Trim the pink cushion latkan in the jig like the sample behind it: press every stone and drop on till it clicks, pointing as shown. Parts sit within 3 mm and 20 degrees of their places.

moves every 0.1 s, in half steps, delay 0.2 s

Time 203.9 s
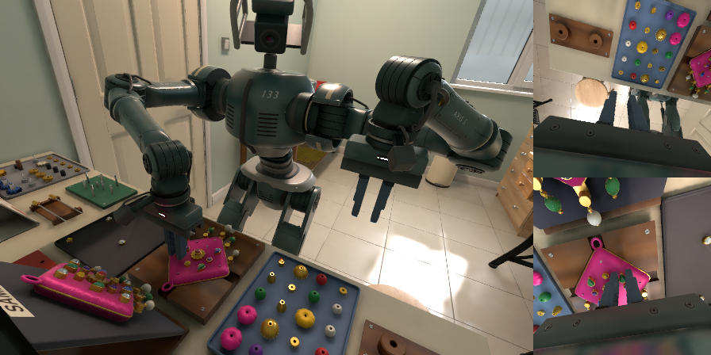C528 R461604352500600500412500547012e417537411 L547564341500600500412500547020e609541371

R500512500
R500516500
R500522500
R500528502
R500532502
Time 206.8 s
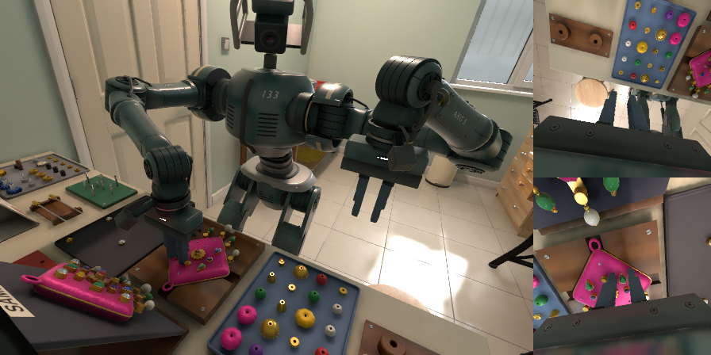C528 R461606352500600500412500547020e417538411 L547564341500600500412500547020e609541371

R486472505
R469476512
R443482523
R420490532
R402502539
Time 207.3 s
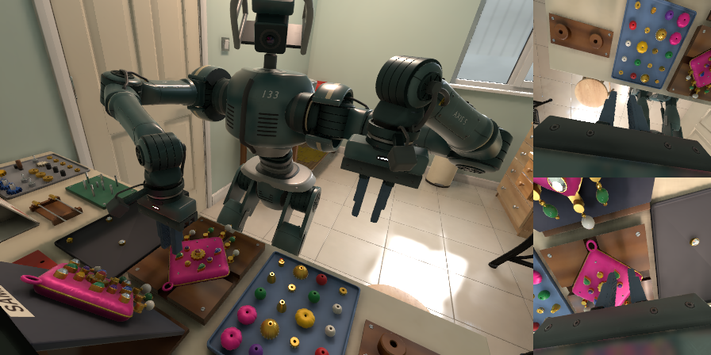C528 R455600354500600500412500547020e411534414 L547564341500600500412500547020e609541371

R396512542
R400522541
R412526537e449504553
R434526526
R457524518500500500500
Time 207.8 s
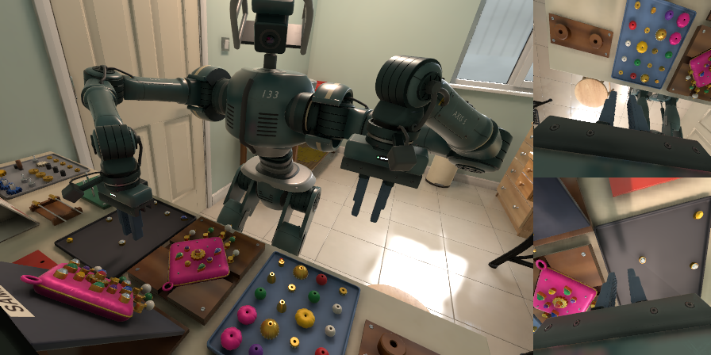C528 R429603365500600500412500547020e393535429 L546564341500600500412500547020e609541371

R479518509
R494510504
R500504500
hold
hold
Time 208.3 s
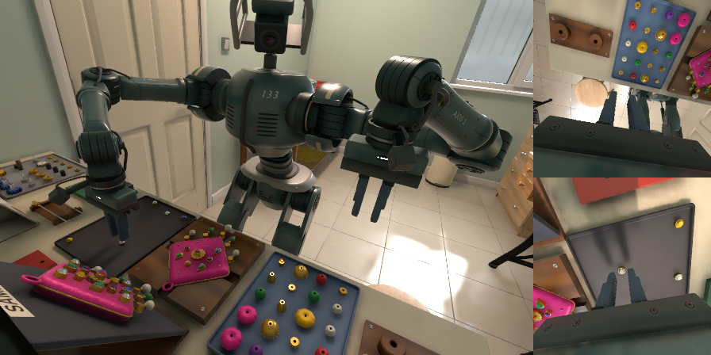C528 R423607367500600500412500547020e390537433 L547564341500600500412500547020e609541371

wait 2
R500506498
R500512498
R500516500
R500516500
R500516500
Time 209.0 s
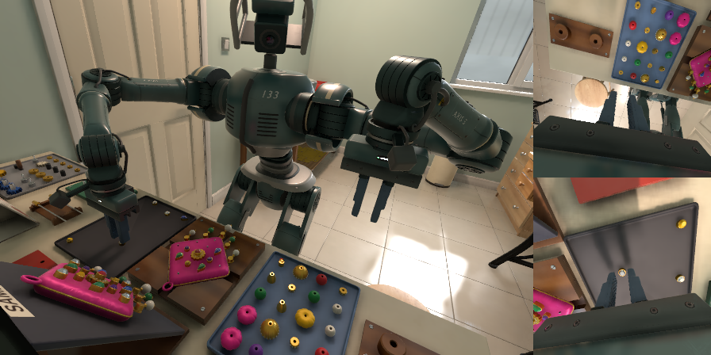C528 R423609367500600500412500547020e390538432 L547564341500600500412500547020e609541371

R500512500
R500508500
hold
R500502500
R500500500500498500479
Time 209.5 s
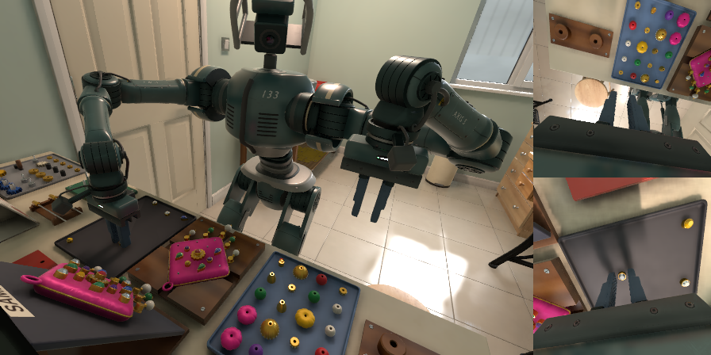C528 R423612367500600500412500547020e391539432 L547564341500600500412500547020e609541371

hold
R500500500500500500500
hold
hold
hold
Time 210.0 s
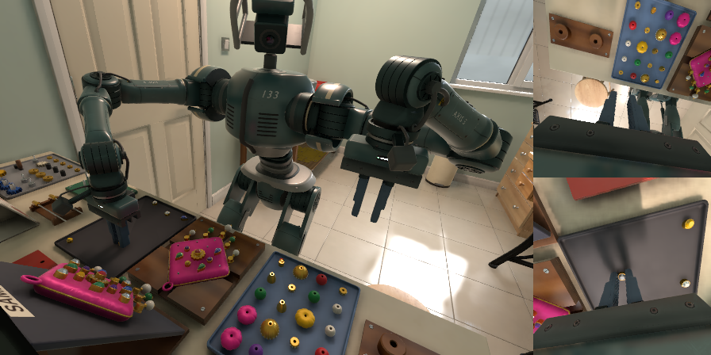C528 R423612367500600500412500547012e391539432 L547564341500600500412500547020e609541371

R500488500
R502474498
R512462493
R525458485
R544458472
R562462461
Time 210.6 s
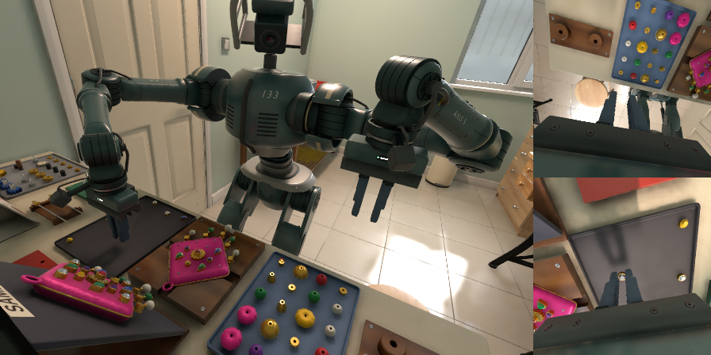C528 R426605365500600500411500547012e392536431 L547564341500600500412500547020e609541371

R579474450
R591484443
R598496439
R595504441
R585510447
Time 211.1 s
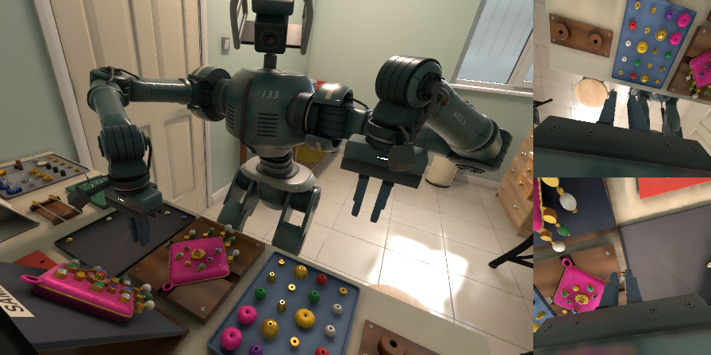C528 R447599352500600500411500547012e409535416 L547564341500600500412500547020e609541371

R573512454
R552512467
R533510480
R513508491
hold
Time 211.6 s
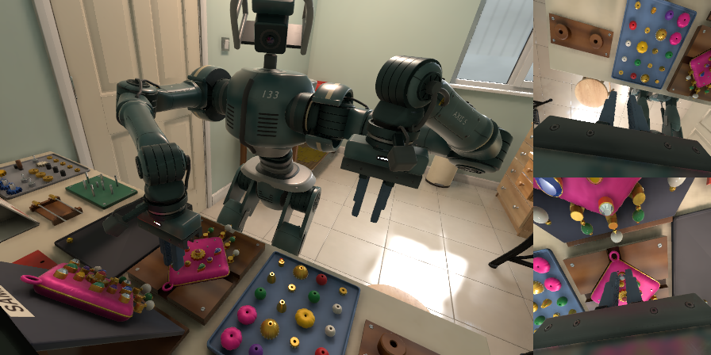C528 R464602342500600500411500547012e427539406 L547564341500600500412500547020e609541371

R500502500
hold
hold
R500500500500502500500
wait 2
R500504502
